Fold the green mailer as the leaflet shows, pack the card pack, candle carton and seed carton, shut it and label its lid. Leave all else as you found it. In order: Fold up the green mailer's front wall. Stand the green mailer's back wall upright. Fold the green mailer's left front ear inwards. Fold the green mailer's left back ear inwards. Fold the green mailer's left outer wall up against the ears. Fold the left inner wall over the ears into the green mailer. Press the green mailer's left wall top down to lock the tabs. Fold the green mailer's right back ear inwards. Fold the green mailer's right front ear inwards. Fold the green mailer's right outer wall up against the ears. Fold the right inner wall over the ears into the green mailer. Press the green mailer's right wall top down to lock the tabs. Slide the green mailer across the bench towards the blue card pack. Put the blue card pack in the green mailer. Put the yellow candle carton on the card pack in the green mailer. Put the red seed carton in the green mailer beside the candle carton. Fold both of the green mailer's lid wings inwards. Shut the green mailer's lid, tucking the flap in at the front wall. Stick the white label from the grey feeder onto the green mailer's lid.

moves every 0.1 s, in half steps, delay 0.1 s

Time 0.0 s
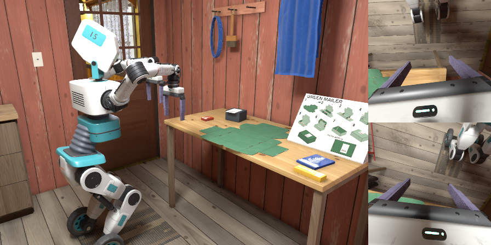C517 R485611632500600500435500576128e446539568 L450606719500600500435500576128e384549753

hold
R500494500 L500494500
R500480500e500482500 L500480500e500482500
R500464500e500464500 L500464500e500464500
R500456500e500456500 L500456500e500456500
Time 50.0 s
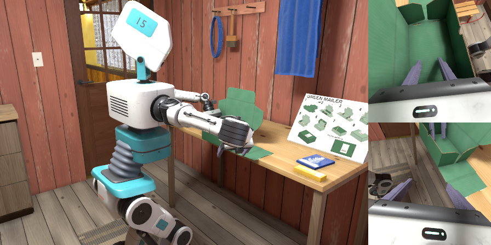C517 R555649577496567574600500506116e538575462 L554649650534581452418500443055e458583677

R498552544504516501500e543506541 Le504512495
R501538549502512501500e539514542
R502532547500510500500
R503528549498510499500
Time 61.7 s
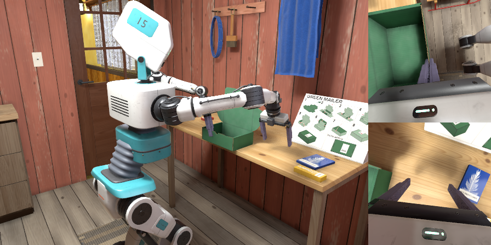C517 R620635592525594524569500428128e563558513 L538641634520594473420500440003e455563679

L461500517500498500500
L456500519
L458498520499498502500
L458498520
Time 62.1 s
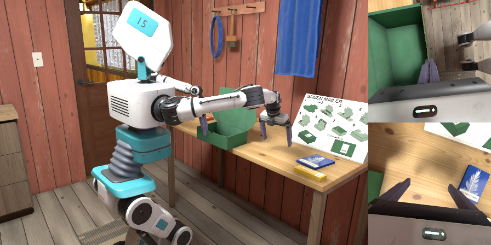C517 R620635592525594524569500428128e563558513 L529641639521594473421500439003e447562684

L458498518
L459500516
L471500512
L485500506
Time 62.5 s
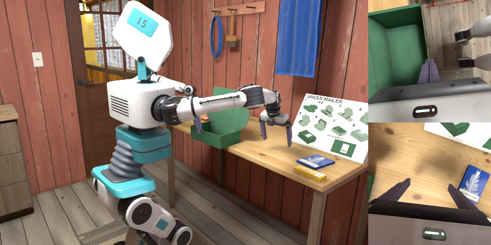C517 R619635592525594524569500428128e563558513 L521640642520594473421500439003e439561687

hold
L500500500500498500500
hold
L500500500500500500500
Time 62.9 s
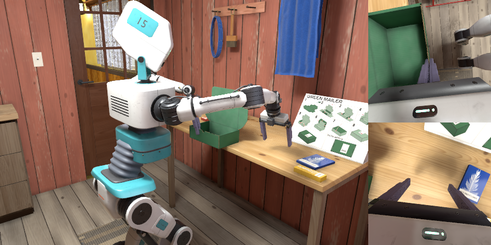C517 R620635592525594524569500428128e563558513 L520640642520594473421499438003e438561688

B504500496
B515500484
B530499467
R503506497 L506502500 B544498452
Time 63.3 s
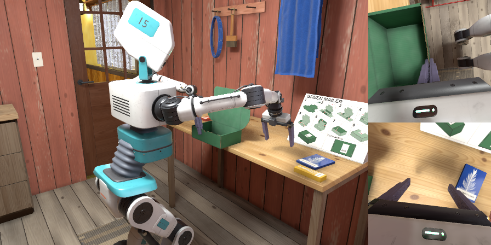C517 R626635586527594522565500424128e566558511 L529640642519594472418499442003e449561691

B553497444
B555497441
R500500500 B552498445
B543498454
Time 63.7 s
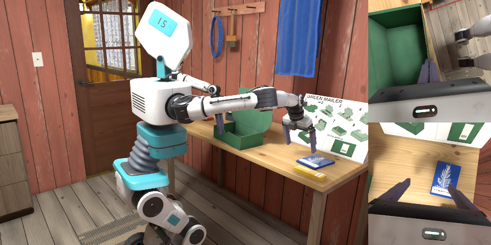C517 R647636566530594518551500414128e575558502 L562640638514594469409499458003e492561700

B529499468
R497498501 B513499484
R497496503 L496498501
L496498501
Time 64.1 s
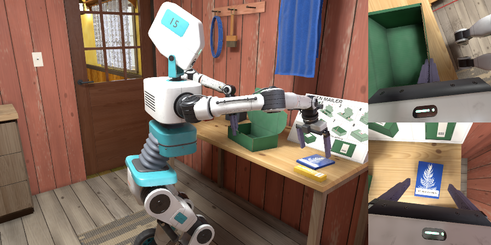C517 R654636558530594516546500411128e578558499 L573641635512594468407499463003e507562701

hold
hold
hold
hold
R513520506 L500500500500500500537
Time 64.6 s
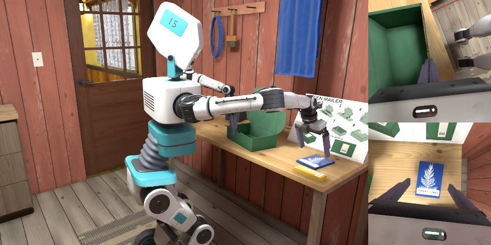C517 R653636559531594516546500411128e578558499 L572640635512594468407499463003e506562701

R525540512
R527550515
R522544511 L500494500
R515540507 L500464500
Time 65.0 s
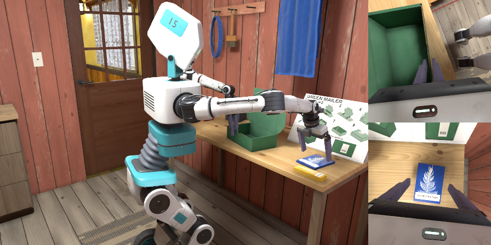C517 R658644561530594516546500411128e581564506 L573640635512594468407499463038e506561701

R513534506 L500432500
R507520504 L498420499
L498428499
R500500500 L500458500
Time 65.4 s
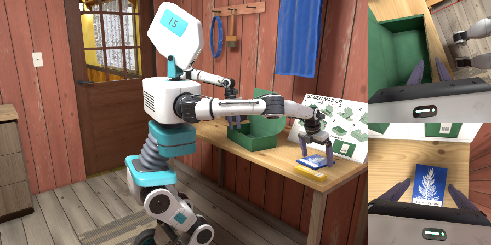C517 R660650562530594516546500411128e582567508 L572626635512594468407499463040e504555701

L500486500
hold
hold
hold
hold
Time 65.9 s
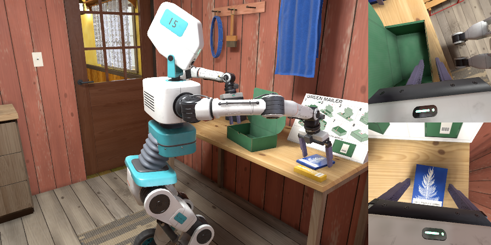C517 R660650562531594516546500411128e582567508 L572623635512594468407499463040e504555701

R500500500500498500460
R500500500500498500460
R500502500500500500460
hold
R500500500500500500460
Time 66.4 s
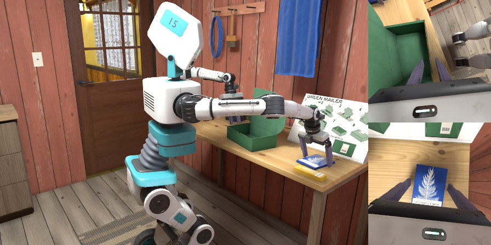C517 R660650562531594516547500412105e582567508 L572623635512594468407499463040e504555701

R500500500500500500490
R500500500500500500490
R500500500500500500490
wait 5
R500470500 L493496535504482499540
R496442501499498502500 L484492575509464499540e447480527
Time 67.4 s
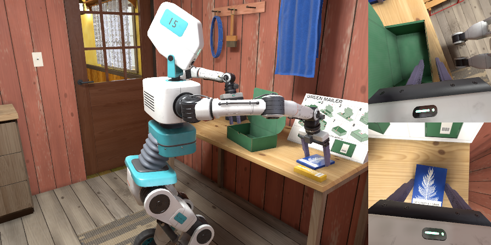C517 R660649562530594516547500412102e581566508 L572623636512594469408499462040e502554702

R473428512498486506500 L473496607511458499540e424488538
R444436524498472512500 L470508625508458501540e415502540
R408448537498464514500 L467516634506458500533e412512537
R381456548498460512500 L467516634506456502500
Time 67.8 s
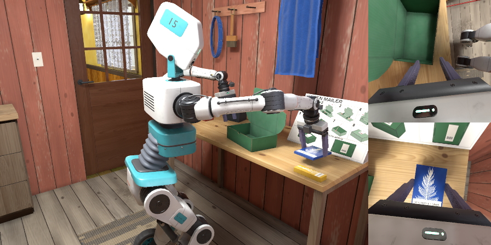C517 R652635566523596519558502419102e579559504 L566623660521596480424503435080e484554711

R371460553501458511500 L467516634506456502500
R371464555501458511500e487474481 L467520634504454501500
R374466564501454511500e492474498 L467520634502450501500
R380466577503450509500 L465518634503448499500
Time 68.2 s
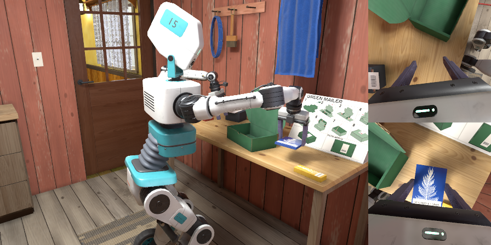C517 R624627577510597523581506441102e576553499 L559627689525596491451504413089e467559715

R399468595504444506500 L465516634503444499500
R420474611506438502500 L463518633501440498500
R442484626508440501500 L460518634499438497500
R458492636509444497500 L458516634499436496500e461514498
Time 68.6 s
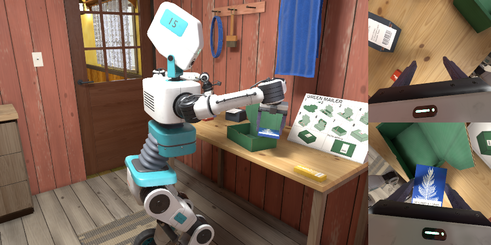C517 R604620599496596528598510481102e580553513 L551631719529596502493504400089e455565716

R464500636511446493500e513510614 L458516629500434494500e467510498
R469508629509448490500e504514611 L460514624499434491500e475510498
R475518603510452489500e501522589 L466514603498444493500
R483522572510456489500e499526561 L478510573498460493500
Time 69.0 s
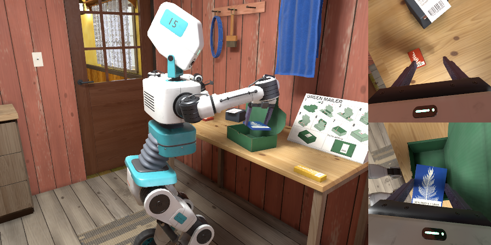C517 R596621627488595530597505522102e582556537 L541634746529595514541501409089e450567715

R493514535507474492500e499516529 L488506536501478496500
R498504512503492497500e499504508 L496502511
R502500501
hold
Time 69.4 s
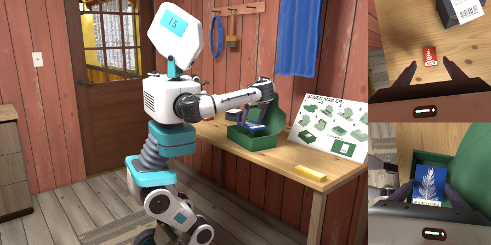C517 R594624634487594532593500538102e581558541 L539636753529594518553500415089e449567715

hold
hold
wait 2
L500498500
hold
